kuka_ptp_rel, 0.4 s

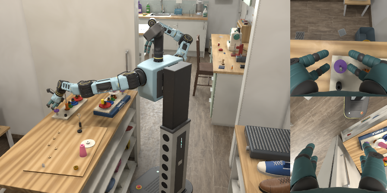R joints 138 67 -103 102 -65 116 129, 392 -330 397, 0 0 -100, 0 100 0, 112, tips 19 -66 131, 19 66 131, -19 66 131, -19 -66 131. L joints 75 50 -85 58 -119 55 -41, 663 474 83, 45 27 -85, 51 -86 0, 40, tips 19 28 113, 19 -28 112, -19 -28 112, -19 28 112. Torso joints 753. Base. Camera -975 1264 979, 61 -67 -43, -74 -67 -1

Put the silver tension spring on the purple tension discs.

R: PTP_REL {A1 -0.01, A2 0.02, A3 -0.01, A4 -0.03, A5 -0.02, A6 0.00, A7 -0.05}
L: PTP_REL {A1 2.08, A2 8.00, A3 1.14, A4 8.66, A5 0.99, A6 3.41, A7 -1.03}
L: GRIP(40.3)
